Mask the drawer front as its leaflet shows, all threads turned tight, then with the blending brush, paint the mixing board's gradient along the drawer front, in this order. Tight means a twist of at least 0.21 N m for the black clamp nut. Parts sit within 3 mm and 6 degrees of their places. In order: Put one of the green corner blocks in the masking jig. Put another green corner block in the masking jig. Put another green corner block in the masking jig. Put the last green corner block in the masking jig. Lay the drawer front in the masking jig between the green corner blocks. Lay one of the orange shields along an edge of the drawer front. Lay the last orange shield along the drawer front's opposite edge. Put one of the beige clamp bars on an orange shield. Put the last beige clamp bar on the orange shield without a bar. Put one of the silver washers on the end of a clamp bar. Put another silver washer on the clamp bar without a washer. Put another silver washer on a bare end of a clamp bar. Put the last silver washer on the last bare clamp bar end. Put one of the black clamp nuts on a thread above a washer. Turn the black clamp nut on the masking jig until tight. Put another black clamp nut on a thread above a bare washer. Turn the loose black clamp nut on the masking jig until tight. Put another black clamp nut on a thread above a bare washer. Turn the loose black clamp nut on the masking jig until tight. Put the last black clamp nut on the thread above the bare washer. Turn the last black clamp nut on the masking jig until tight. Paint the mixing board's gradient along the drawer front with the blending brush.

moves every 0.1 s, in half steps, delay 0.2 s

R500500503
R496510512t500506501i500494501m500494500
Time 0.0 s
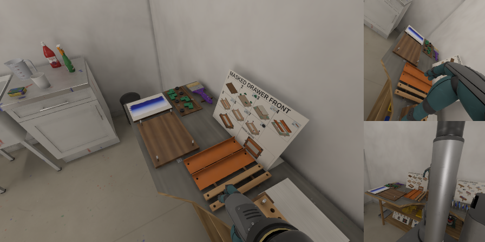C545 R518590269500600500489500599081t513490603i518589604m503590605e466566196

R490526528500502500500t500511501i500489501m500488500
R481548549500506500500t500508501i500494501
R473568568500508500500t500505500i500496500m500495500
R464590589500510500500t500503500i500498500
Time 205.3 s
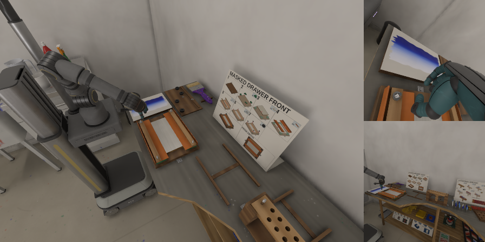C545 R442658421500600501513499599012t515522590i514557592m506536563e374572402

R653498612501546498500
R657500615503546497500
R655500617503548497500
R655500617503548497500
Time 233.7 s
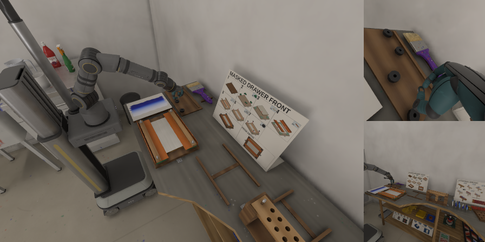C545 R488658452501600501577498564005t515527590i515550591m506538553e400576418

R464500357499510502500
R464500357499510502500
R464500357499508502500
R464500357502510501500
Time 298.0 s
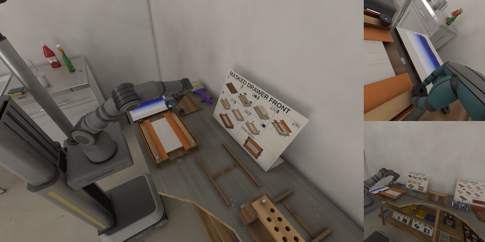C545 R477663436500600500421500561013t512522604i512558605m506537553e446591371

R501502498500550500500
R501500498500574500500
R501500498500584500500
R501500498500568500500
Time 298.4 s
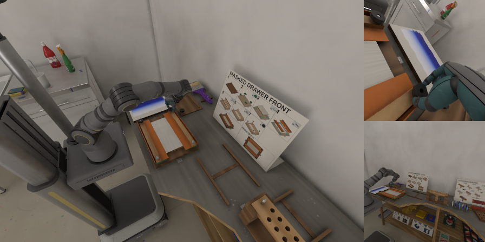C545 R477663436500600500430500572013t512522604i512558605m506537553e445590369

hold
R501502498
hold
hold
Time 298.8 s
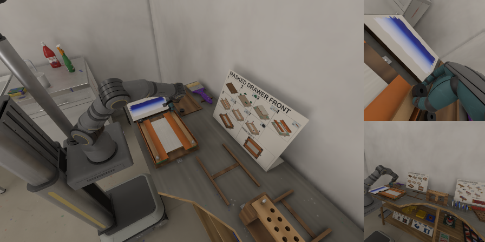C545 R477663436500600500457500591013t511522604i512558605m506537553e439583366

hold
Rt500507498i501492498
Rt500502500i500498500
Rt500499500i500501500
Rt500499500i500501500
Rt500498500i500502500
Rt500497500i500502500
Rt500494500i500505500m500500502
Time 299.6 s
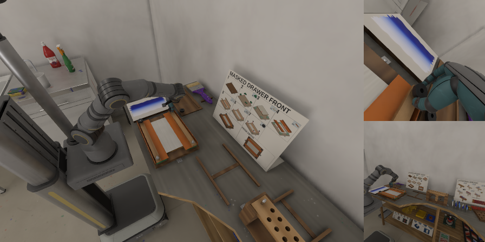C545 R477663436500600500459500591015t511521604i512560605m506537553e439582365

Rt501494500m500500505
Ri500503500m500499506
Rm500499506
R505498497t501499500m500500505
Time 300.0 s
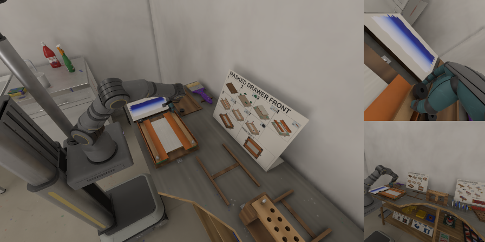C545 R477663436500600500459500591023t511515604i512564605m506537556e439583365

R529496490
R549494481
R552494471
R538496464
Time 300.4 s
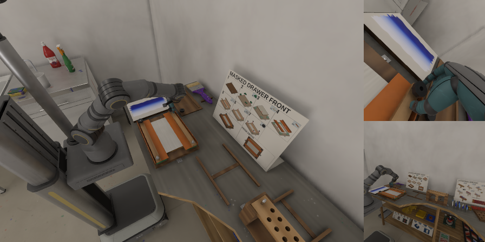C545 R479663436500600500459500591024t512514604i512565605m506537562e439583365

R505498455i501499500
R475500454
R452500464
R435500478
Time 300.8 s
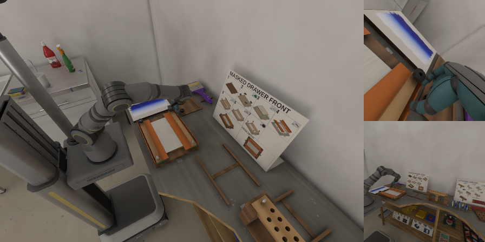C545 R484662430500600500459500591025t512514604i512566605m506537562e441585364

R439500502
R457502524i501507501
R495502537i500507501
R524500540
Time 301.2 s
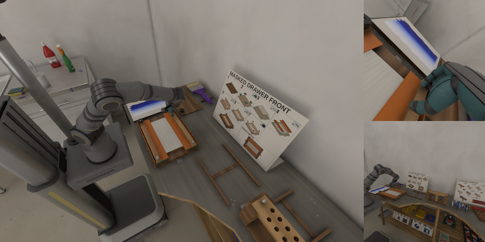C545 R476662427501600500459500591023t512514604i513562605m506537562e435580361

R549500535i499503500
R565500522
R560500500i497496499
R542500477i498493500
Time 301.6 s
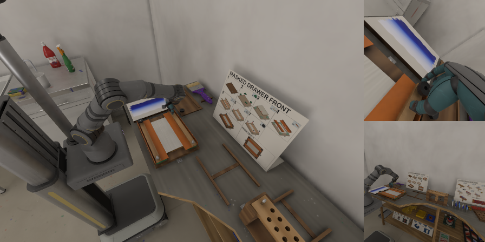C545 R478662433500600500458500591027t512514604i515571606m506537562e438582364

R506500461i499492500
R476500457
R452500464
R438500478i501498500
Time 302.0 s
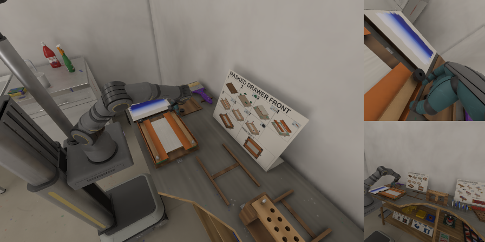C545 R484662430500600500459500591025t512514604i512565605m506537562e441585364

R441500503i501503500
R460502524i501506500
R495502537i500506500
R526500541
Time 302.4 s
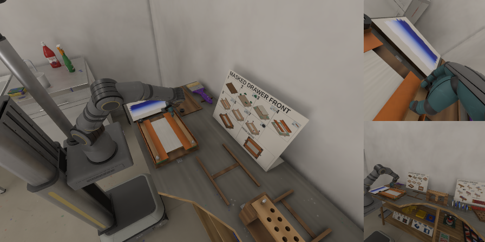C545 R476662427500600500459500591022t513514604i513561605m506537562e435580361

R550500533i499504501
R565500522
R562502499i498498500
R542502477i498493500
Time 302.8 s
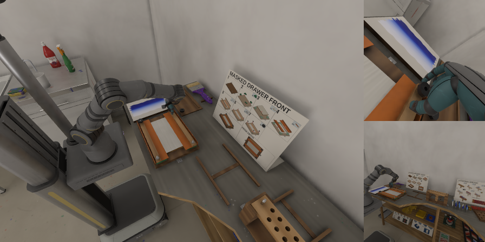C545 R478662433500600500458500591027t513514604i514571606m506537562e438582364

R506500461i499493499
R477498455
R452498464i501497499
R437500479i501498500
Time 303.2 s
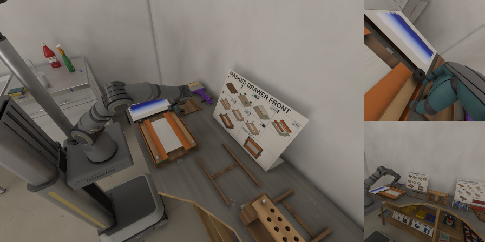C545 R484663430500600500459500591025t513514604i511565605m506537562e441585364

R441500503
R460502524i500505501
R495502537i500506501
R526500541
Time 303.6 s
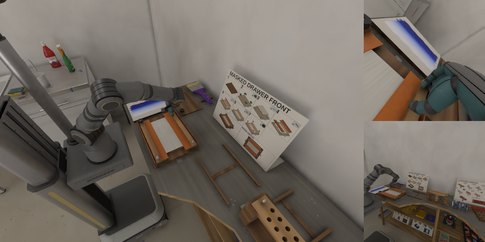C545 R476662427501600500459500591022t513514604i513561605m506537562e435580361

R551500536i500506501
R566500523
R562502499
R540502476i498494500
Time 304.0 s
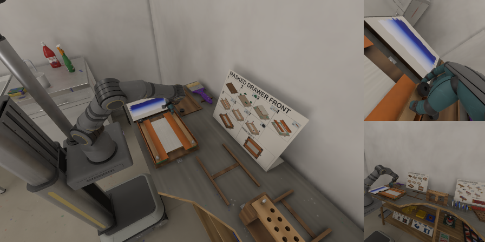C545 R478662433500600500458500591027t513514604i514570606m506537562e438582364

R506500461i499493499
R476500457
R452500464i500496499
R438500478i501497500
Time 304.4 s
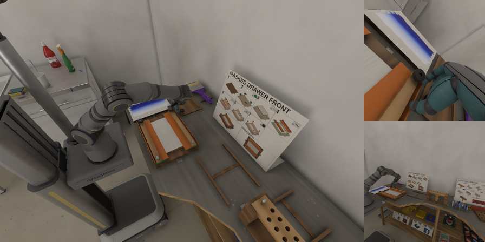C545 R484663430500600500459500591025t513514604i512566605m506537562e441585364

R439500502i501503501
R460502524i500506501
R495502537i500506501
R526500541
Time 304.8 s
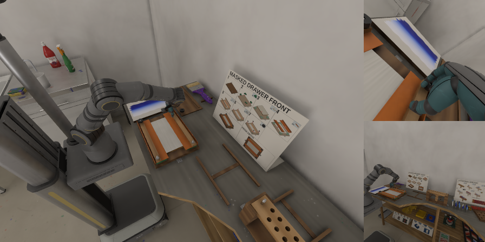C545 R476662427501600500459500591023t513514604i513561605m506537562e436580361

R550500533
R565500525i498504500
R557502513i498498500
R534502502500502500500i498493500
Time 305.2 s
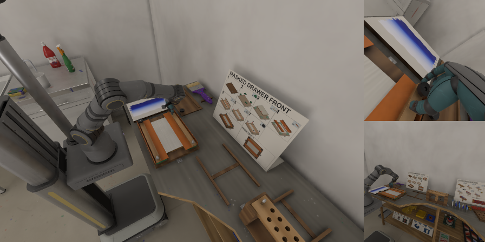C545 R478662433500600500458500591027t513514604i514571606m506537562e438582364

Ri500494500
hold
hold
Ri500500499
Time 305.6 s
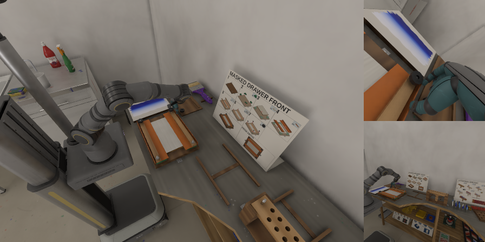C545 R483663434500600500459500591025t513514604i512565606m506537562e441585365

hold
R503498497i500501500
R507498488
R507498475
R493500461
R471500456
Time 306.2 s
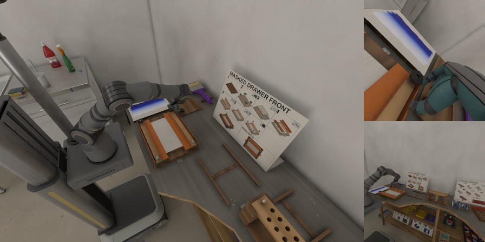C545 R484663433500600500459500591025t513514604i512565605m506537562e441585365

R451498465
R437498479
R438500503i501503500
R460502524i501507501
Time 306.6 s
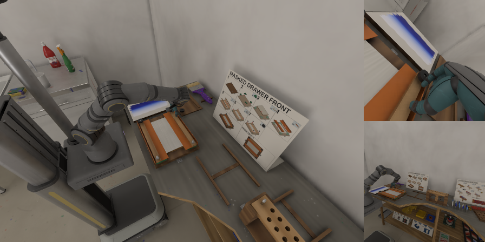C545 R481663427500600500460500592022t513514604i512560605m506537562e439583362

R495502537
R526500541
R549500535i499503500
R565500522
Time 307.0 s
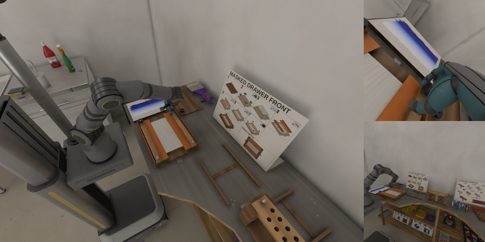C545 R475663430500600500459500591023t513514604i514563606m506537562e435580362

R561500498
R542500477i498493499
R508500462i499492499
R477498458
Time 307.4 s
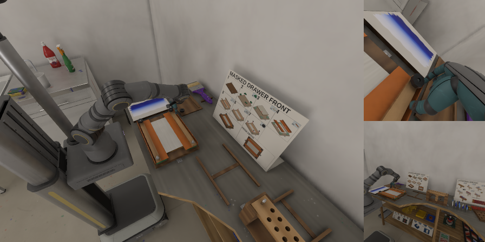C545 R483663433500600500459500591026t513514604i513569605m506537562e441584365

R451498465i500496500
R437500479
R441500503i500503501
R461502522i500506501
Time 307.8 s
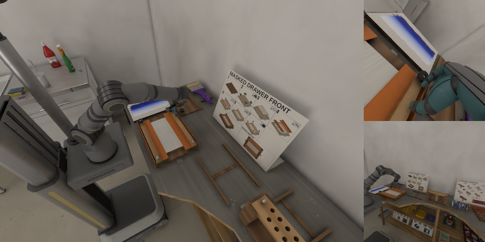C545 R481662427500600500459500591021t513514604i512558604m506537562e439583362

R497502536i500506501
R526500541i500507501
R550500533
R566500523i498506500
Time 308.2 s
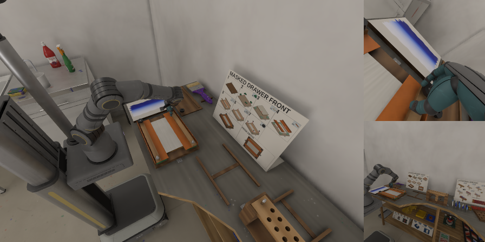C545 R475663430500600500459500591023t513514604i513561605m506537562e435580362

R562502499i498499500
R542500477i498494500
R506500461i499494500
R476498457i500496499
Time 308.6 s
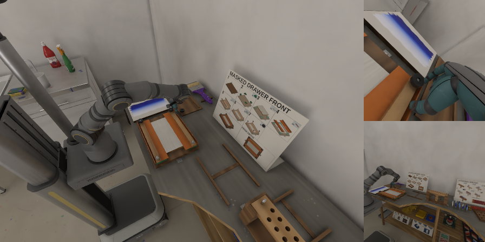C545 R483663433499600500459500591027t513514604i513569606m506537562e441584365

R451500465
R437500479i502498500
R439498502
R460500524i501506501
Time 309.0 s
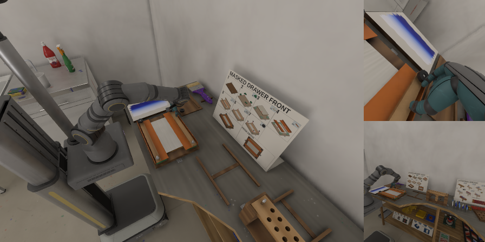C545 R481663427500600500460500592022t513514604i512560604m506537562e439583362

R495502537i500506501
R524500540i500503500
R549500535i499503500
R560500528i498503500
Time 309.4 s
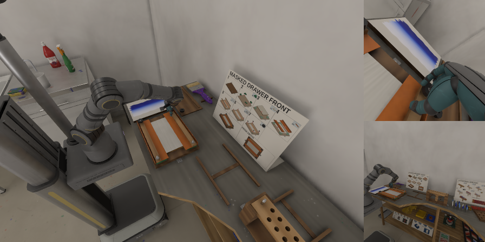C545 R475663430500600500459500591024t513514604i514563605m506537562e435580362

R541500529
R504502524i498493500
R460500508
R440500485
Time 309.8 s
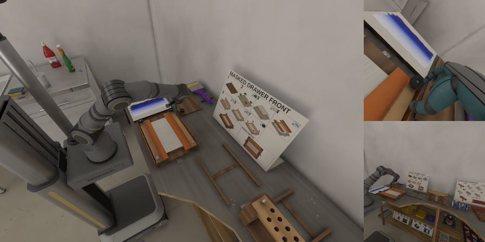C545 R482663435499600500459500591026t513514604i513568605m506537562e440584365

R466498472
R505498475
R543500491
R560500505500498500500
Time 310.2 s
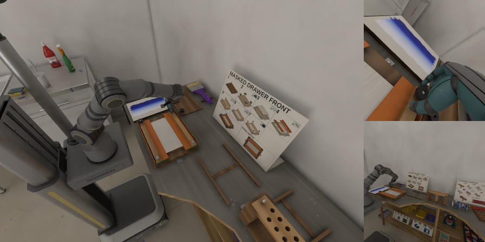C545 R475663433500600500459500591025t513514604i512565606m506537562e437581364

R542500519500488500500i500495499
R513500526500474500500i500492499
R479500522500452500500i501493499
R463500511500434500500i500498500
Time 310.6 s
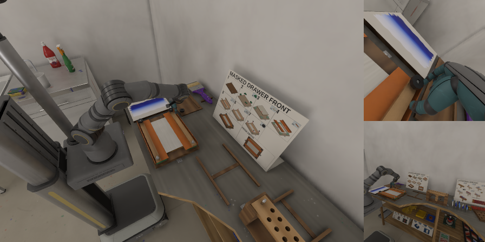C545 R482663434500600500456500590025t513514604i512566605m506537562e441584365

R469502500500430500500i500501500
R481504498500436500500
R493506496500456500500
R498506499
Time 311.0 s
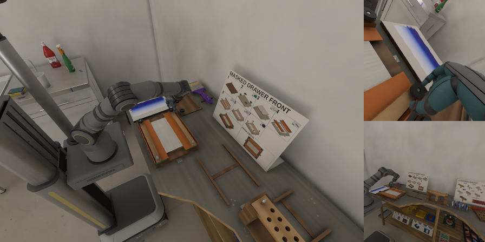C545 R477663436500600500431500572024t513514604i512563605m506537562e444588369

R498506499
hold
hold
hold
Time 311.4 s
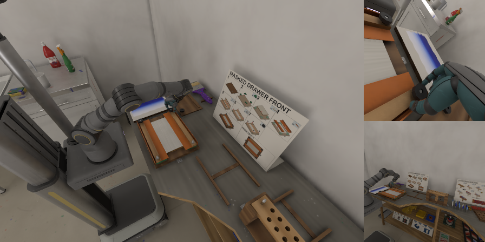C545 R477664436500600500421500561024t513514604i512564605m506537562e446591371

hold
Rt500506500i500495500
Rt500511500i500489500
Rt500508500i500491500
Rt501508499i501493499m500500499
Rt502519494i503482494m500500497
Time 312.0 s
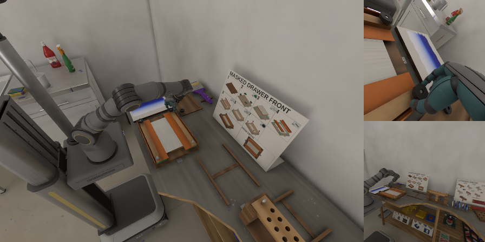C545 R477664436500600500421500561018t513518604i512560605m506537562e446591371

Rt503530488i505472488
Rt504530487i505471487m500500497
Rt504531486i505470486m500500497
Rt505531487
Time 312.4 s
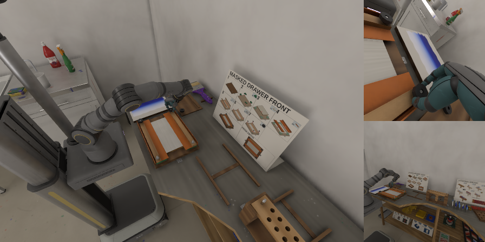C545 R477664436500600500421500561013t512522604i513557605m506537560e447591371

Rm500500497
Ri505469486
hold
Ri505470486m500500498
hold
R501498498500508500500
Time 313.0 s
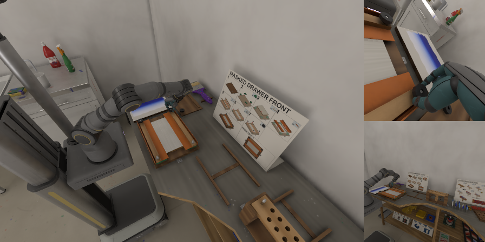C545 R477664436500600500421500561012t512522604i513557605m506537555e447591371

R501498498500520500500m500501498
R501498498500530500500
R501498498500538500500
R501498498500540500500
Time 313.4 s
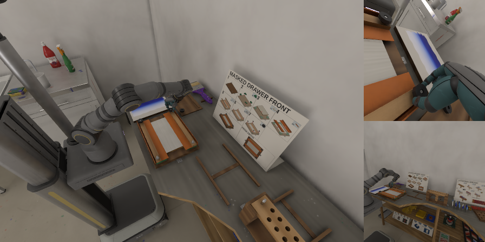C545 R476664436500600500423500564012t512522604i512557605m506537554e446591370

R501498498500542500500
R501498498500542500500
R501498498500544500500
R501498498500544500500
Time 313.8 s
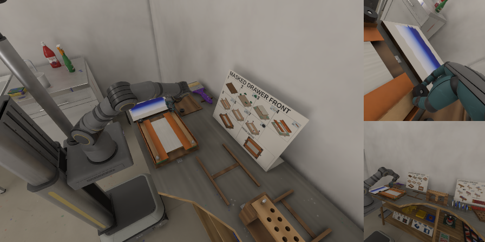C545 R476664436500600500436500577013t511522604i512557605m506538552e443587368

R500498500500544500500
R501498498500538500500t507531487i505470487
R501498498501530498500
R501498498501522498500
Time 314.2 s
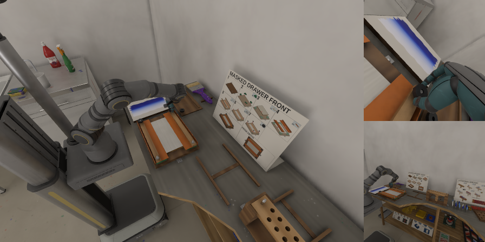C545 R476664436500600500455500589013t510522604i513557605m506538552e440583366

R501498498500516500500t510531486i504470486
R501498498500516500500
R501498498500514500500
R501498498500516500500
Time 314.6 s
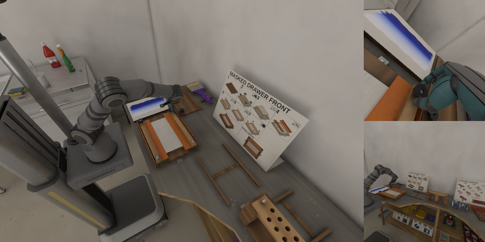C545 R476664436500600500468500595012t509523604i514557605m506538552e437581365

R501498498500514500500
R503498500500516500500
R500498500500516500500t511531486
R500498500500514500500
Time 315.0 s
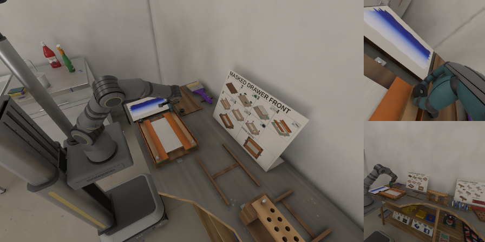C545 R476664436500600500474500597012t510523604i514557605m506538552e436580365

R498498499500514500500
R498498499500518500500
R498498499500528500500t504531486i506470487
R498498499500528500500
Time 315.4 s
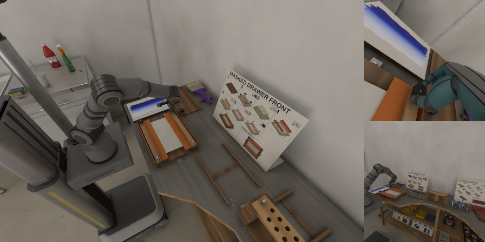C545 R477664436500600500482500598012t516523604i512557605m506538552e434579365

hold
hold
hold
hold
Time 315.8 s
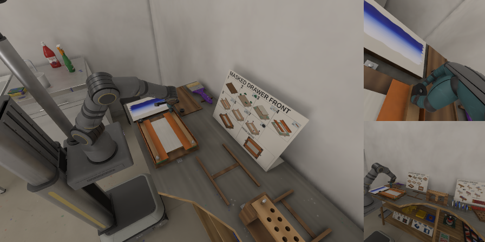C545 R477664436500600500494500600012t515523604i512557605m506538552e432577365

R498498499500500500500t504529488i506471488
R500498500500490500500t501515496i502485496
R500498500500478500500t500499500i500500501
R500498500500468500500i500501500
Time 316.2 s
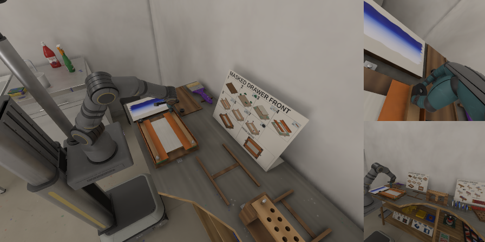C545 R477664436500600500495500600012t515523604i512557605m506538552e431576365

R500498500500462500500t500499500i500501500
R500500500499460502500t500499499i500502499
R500500500499458502500t500497500i500503500
R500500500500450500500t499492500i500506500m500499504
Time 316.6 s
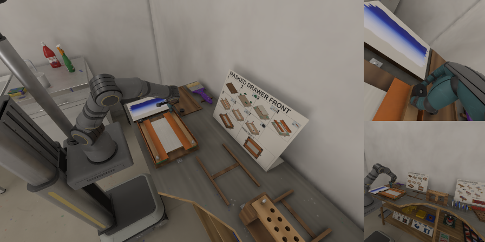C545 R477664436500600500480500598016t515520604i512559605m506538552e434578365

R501500498500442500500t499494500i501504500m500499505
R501498498500436500500t499496500i501502500
R501500498500432500500t499499500m500500505
R500500500500430500500t499500500m500500505
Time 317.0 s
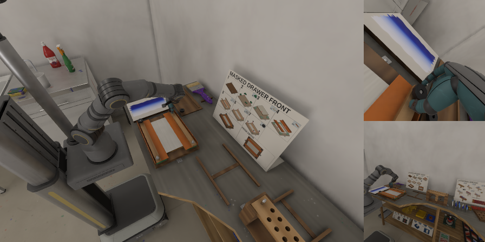C545 R476664436500600500455500589024t514514604i512564605m506537556e439582365

R500500500500432500500
R500500500500450500500t499501500m499500503
hold
hold
